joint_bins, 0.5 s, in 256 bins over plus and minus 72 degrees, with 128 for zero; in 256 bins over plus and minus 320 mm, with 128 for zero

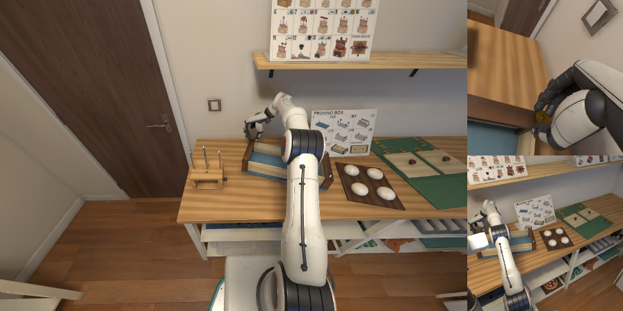R joints 7 50 53 16 75 -97, 817 39 1009, -1 0 -100, 56 83 0, 19, tips 22 42 176, 34 82 178, 8 83 177, -14 61 80, -31 59 72. Torso joints 544. Base. Head 0 44. Camera 25 156 1615, 72 0 -70, 0 -100 0

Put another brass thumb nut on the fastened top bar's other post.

121 107 162 122 74 209 8 128 128 128 128 128 128 128 128 128 128 128 128 128 128 128 128 128 128 128 128 128
